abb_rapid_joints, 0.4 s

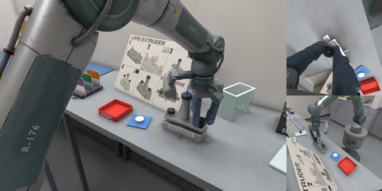R joints 28 32 88 0 59 -48, 557 -279 76, 1 0 -100, -35 94 0, 28. Torso joints 32. Camera -7 -267 473, 84 26 -47, 28 -96 -4
MoveAbsJ [27.9,31.9,88.3,0.2,59.2,-48.3], vmax, fine, tool0;
g_MoveTo 27.7;
Set_torso [31.5];

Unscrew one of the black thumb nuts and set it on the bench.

MoveAbsJ [29.3,32.4,87.3,0.3,59.7,-105.4], vmax, fine, tool0;
g_MoveTo 17.7;
